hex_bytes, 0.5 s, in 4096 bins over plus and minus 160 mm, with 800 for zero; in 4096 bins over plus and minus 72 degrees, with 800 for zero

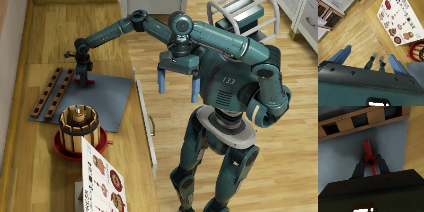R -289 1283 1582, 0 100 0, 12 0 99, 35. L 110 766 909, 5 94 -34, -76 26 60, 110. Base. Camera 2239, 5 67 74, 100 -7 0

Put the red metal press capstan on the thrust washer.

7084E54E680280053EFFF800800800800800800000800800800
